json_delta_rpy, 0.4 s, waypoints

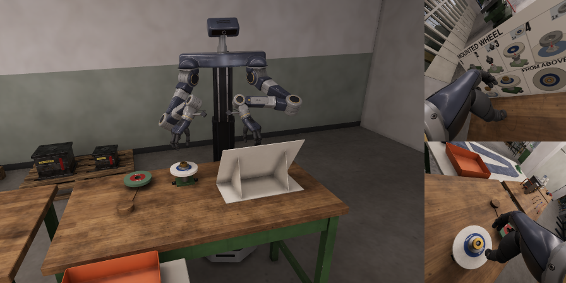R 480 -216 220, 0 -1 -100, 74 -67 1, 54, tips 15 12 124, 24 81 126, 6 81 125, -10 40 66, -22 39 59. L 404 151 202, 0 0 -100, -76 -65 0, 66, tips 15 -6 124, 24 -87 125, 6 -87 125, -9 -40 66, -21 -39 59. Base. Camera 1797 12 782, -92 -5 -38, -4 100 -3

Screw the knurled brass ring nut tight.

{"right": {"position": {"x": 0.2, "y": 0.9, "z": 17.7}, "rotation": {"roll": 0.4, "pitch": -0.1, "yaw": 0.7}, "grip": 0.56, "thumb": {"thumb_x": -0.6, "thumb_y": -0.9, "thumb_z": 0.0}, "index": {"index_x": 0.4, "index_y": 0.4, "index_z": -0.1}, "middle": {"middle_x": 0.0, "middle_y": 0.1, "middle_z": 0.0}, "ring": {"ring_x": -0.1, "ring_y": 0.5, "ring_z": 0.0}, "little": {"little_x": 0.4, "little_y": -0.7, "little_z": 0.0}}, "left": {"position": {"x": -0.2, "y": -0.1, "z": -0.1}, "rotation": {"roll": -0.5, "pitch": 0.3, "yaw": -0.2}, "grip": 0.69, "thumb": {"thumb_x": 0.1, "thumb_y": 0.2, "thumb_z": 0.0}, "index": {"index_x": 0.0, "index_y": -0.2, "index_z": 0.0}, "middle": {"middle_x": 0.0, "middle_y": -0.2, "middle_z": 0.0}, "ring": {"ring_x": 0.0, "ring_y": -0.1, "ring_z": 0.0}, "little": {"little_x": 0.4, "little_y": -0.1, "little_z": -0.6}}, "base": {"forward": 0.2, "left": -0.1, "turn_left": 0.0}}
